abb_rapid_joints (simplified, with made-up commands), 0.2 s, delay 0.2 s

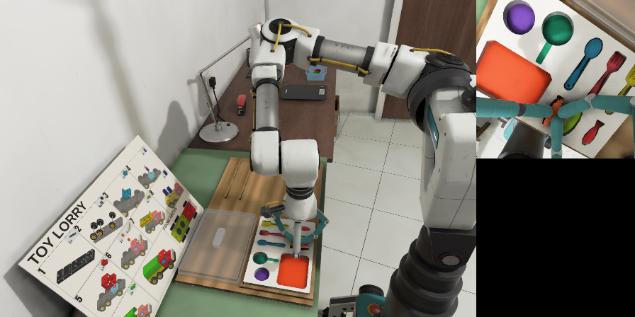R joints 111 10 -113 116 -86 66 8, 331 71 11, 0 0 -100, 9 -100 0, 6, tips 0 -11 167, 8 6 167, -6 5 168. Torso joints 256. Camera 255 610 699, 30 -76 -58, -95 -30 -9
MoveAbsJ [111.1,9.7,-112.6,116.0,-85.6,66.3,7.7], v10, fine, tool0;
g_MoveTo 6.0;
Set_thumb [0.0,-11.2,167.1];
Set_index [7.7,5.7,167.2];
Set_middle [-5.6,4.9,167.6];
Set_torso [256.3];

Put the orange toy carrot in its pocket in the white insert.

MoveAbsJ [110.7,9.3,-113.0,115.9,-86.3,66.1,8.2], v10, fine, tool0;
g_MoveTo 0.0;
Set_thumb [0.0,-7.7,165.7];
Set_index [6.0,3.5,165.3];
Set_middle [-4.2,1.3,165.7];
